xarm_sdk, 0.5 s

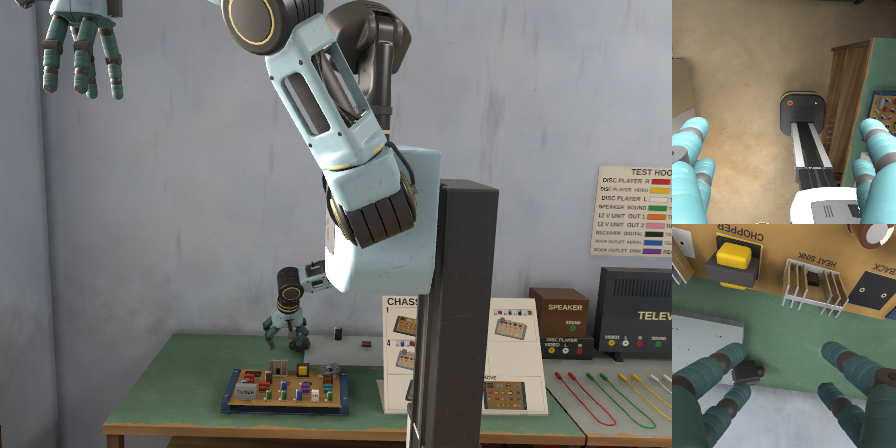R 217 -525 121, 7 -50 -86, 98 22 -4, 57, tips 18 -37 131, 19 37 132, -19 36 131, -19 -36 131. L 460 181 750, 0 0 -100, 0 -100 0, 112, tips 19 66 131, 19 -66 131, -19 -66 131, -19 66 131. Base. Camera 156 962 702, -5 -98 -17, -100 4 3
right.set_servo_cartesian([217.3, -524.9, 120.5, -177.2, 30.2, 103.9])
right.set_gripper_position(437)
right.move_thumb(18.3, -36.9, 131.3)
right.move_index(18.6, 36.7, 131.7)
right.move_middle(-18.6, 36.0, 130.6)
right.move_ring(-18.6, -35.7, 130.7)
left.set_servo_cartesian([459.9, 180.7, 749.7, -180.0, 0.1, 0.1])
left.set_gripper_position(850)
left.move_thumb(18.6, 66.1, 131.0)
left.move_index(18.6, -66.1, 131.0)
left.move_middle(-18.6, -66.1, 131.0)
left.move_ring(-18.6, 66.1, 131.0)
base.move(0.0, 0.0, 0.0)

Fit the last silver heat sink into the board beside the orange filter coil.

right.set_servo_cartesian([168.1, -536.4, 102.2, -177.6, 7.5, 106.2])
right.set_gripper_position(432)
right.move_thumb(18.3, -36.7, 131.3)
right.move_index(18.6, 36.3, 131.7)
right.move_middle(-18.6, 36.3, 130.6)
right.move_ring(-18.6, -36.1, 130.7)
left.set_servo_cartesian([460.4, 180.4, 749.6, -180.0, 0.1, 0.1])
base.move(-0.2, 0.0, 0.0)
